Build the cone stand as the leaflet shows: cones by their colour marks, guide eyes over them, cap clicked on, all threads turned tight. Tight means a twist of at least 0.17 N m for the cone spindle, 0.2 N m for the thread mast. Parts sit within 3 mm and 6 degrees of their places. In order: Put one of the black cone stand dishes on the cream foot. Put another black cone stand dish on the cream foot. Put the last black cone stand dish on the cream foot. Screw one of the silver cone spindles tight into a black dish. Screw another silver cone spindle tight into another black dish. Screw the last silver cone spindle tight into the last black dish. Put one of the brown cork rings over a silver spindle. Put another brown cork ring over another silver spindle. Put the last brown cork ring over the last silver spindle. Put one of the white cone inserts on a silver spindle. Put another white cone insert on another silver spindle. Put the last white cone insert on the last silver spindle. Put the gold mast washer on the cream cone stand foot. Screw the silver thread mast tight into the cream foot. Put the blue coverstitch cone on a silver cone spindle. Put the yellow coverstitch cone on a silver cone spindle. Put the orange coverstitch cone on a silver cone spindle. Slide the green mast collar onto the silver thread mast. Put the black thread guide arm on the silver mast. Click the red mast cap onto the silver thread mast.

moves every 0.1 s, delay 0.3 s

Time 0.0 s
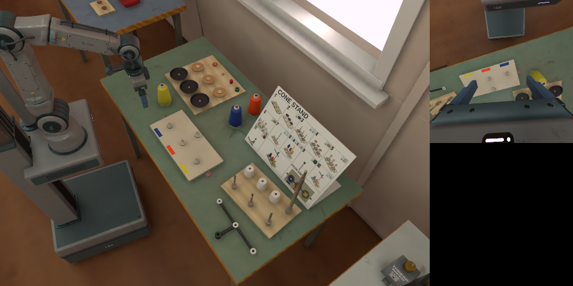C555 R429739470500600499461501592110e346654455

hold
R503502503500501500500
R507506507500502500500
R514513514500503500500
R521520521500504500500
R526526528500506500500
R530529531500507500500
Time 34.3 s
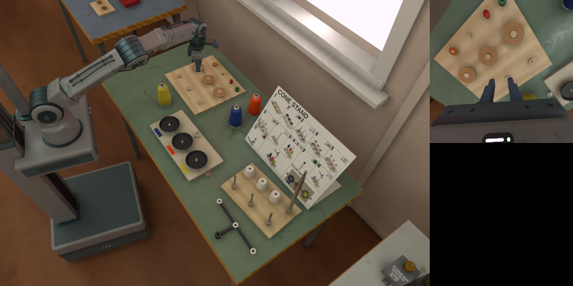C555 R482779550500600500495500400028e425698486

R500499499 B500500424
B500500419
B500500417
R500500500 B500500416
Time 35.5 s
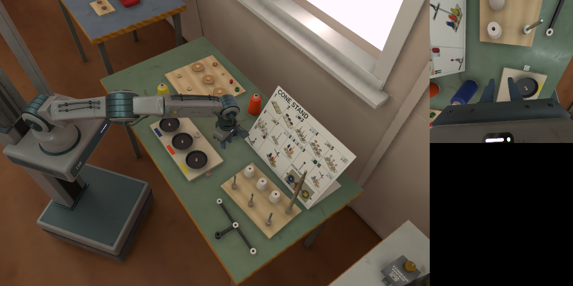C555 R511779435500600500435500424028e427698419

B500500467
R500500501 B500500478
B500500488
R501499502 B503500497
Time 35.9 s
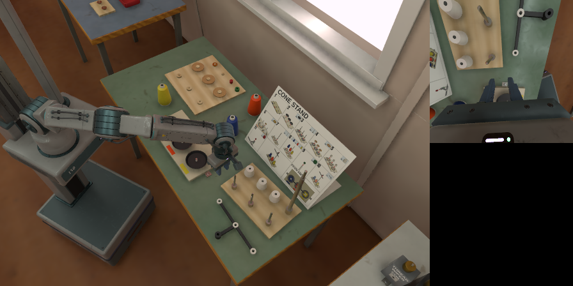C555 R507779406500600500424500435028e422698404

B513500500
B527500501
R501502498 B540500501
B551500500
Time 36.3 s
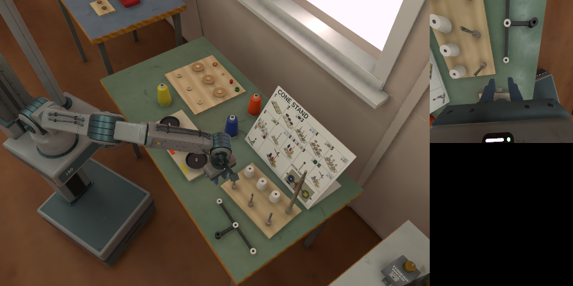C555 R505778399500600500421500438028e420698400

B558500500
B563500500
B563500500
B560500500
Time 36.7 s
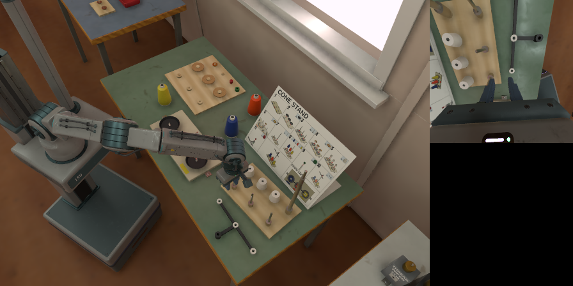C555 R521778390500600500421500438028e438698389

B554500501
B545500501
B532500501
B518500500
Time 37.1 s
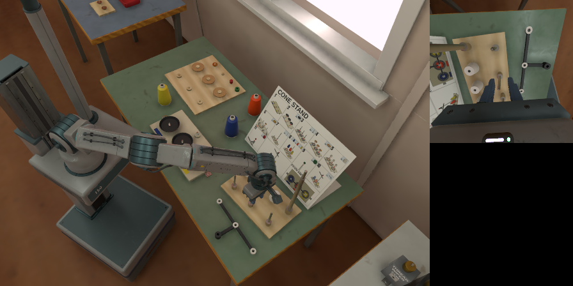C555 R541779377500600500421500438028e455698378

hold
hold
hold
R500500500
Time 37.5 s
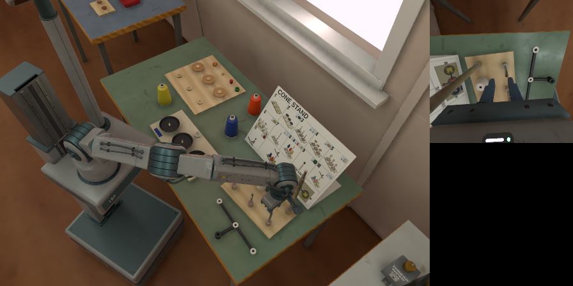C555 R554779370500600500422500438028e468699371

hold
hold
R499500496
R498500492500501500500
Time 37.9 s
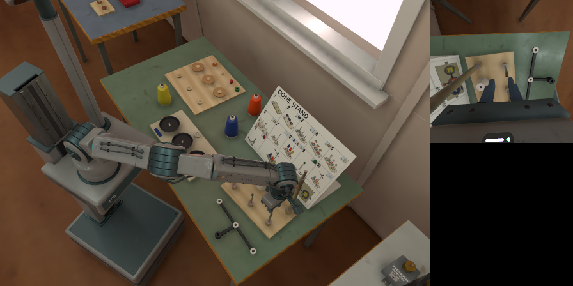C555 R553779370500600500422500438028e468698371

R498500490
R499500492500501500500
R499500495
hold
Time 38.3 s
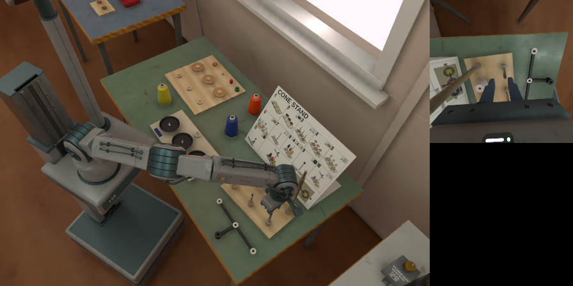C555 R553779368500600500421500439028e468699370

hold
R500500500
R500501500
R498507500
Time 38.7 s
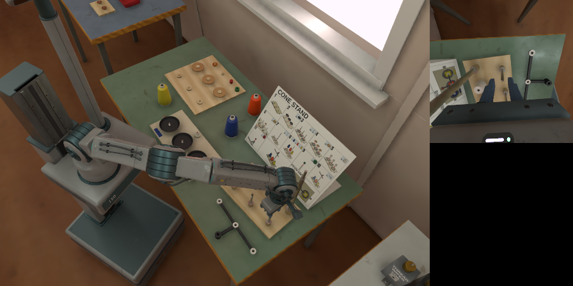C555 R553779366500600500421500439028e467699369

R497514500
R497524500
R498532501
R499535501
R499532500
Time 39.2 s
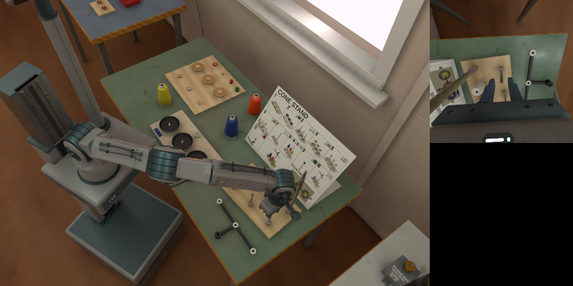C555 R552783366500600500421500439028e467699369

R500524500
R500517500
R500508500
hold
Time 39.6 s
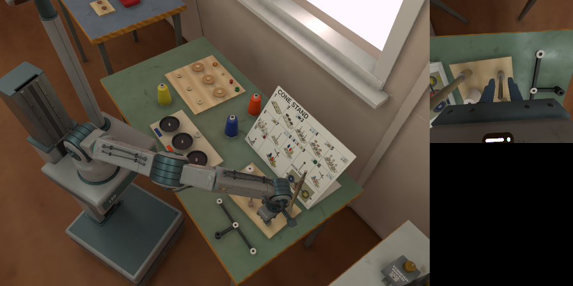C555 R551798367500600500421500439028e469707368

hold
R500500500500501500472
hold
R500500500500500500500
hold
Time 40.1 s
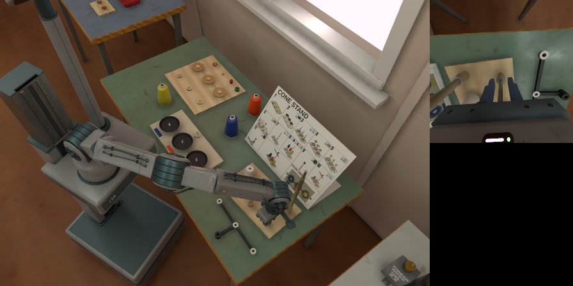C555 R551800367500600500421500439028e470708368

hold
hold
R500491500
R499481500
R496467502
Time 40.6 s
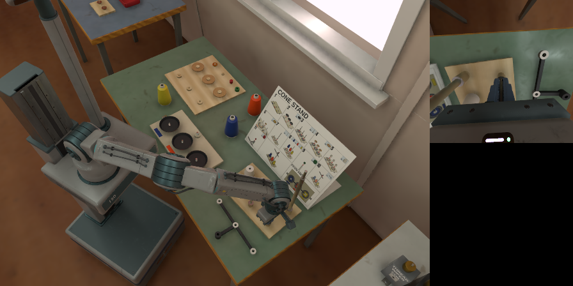C555 R551800367500600500420500439007e470708368

R491458505
R477459512
R463469519
R454483523
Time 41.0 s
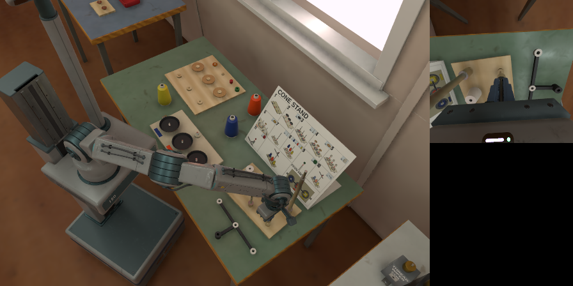C555 R550790367500600500420500439007e468703368

R451493527e470461498
R451498531
R452499533
R454499536
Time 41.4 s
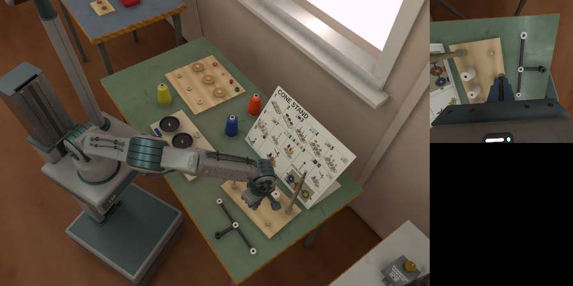C555 R535779375500600500420500440007e457684367

R456499539
R458499540
R460499542
R462499544
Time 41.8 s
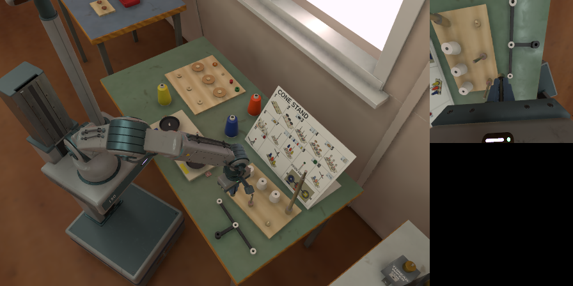C555 R515779389500600500420500440007e446670370

R464499545
R466499547
R469500548
R472504549
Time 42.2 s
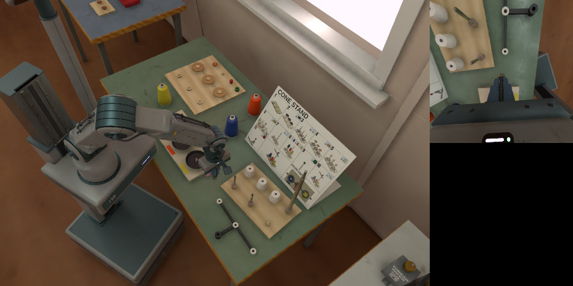C555 R498778407500600500420501440007e440660379

R476510548
R482520538
R488528525
R494527512500500500500
